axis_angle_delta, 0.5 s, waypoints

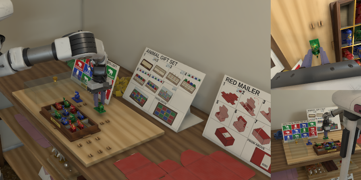R 709 -110 82, 0 0 -100, -97 23 0, 25. Base. Camera -390 -1162 913, 71 54 -44, 63 -78 5

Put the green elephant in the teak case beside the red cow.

position: -4.9 -1.9 4.3; rotation: 0.54 0.37 0.75 0.7; gripper: 0.1
base: 0.0 0.0 0.0
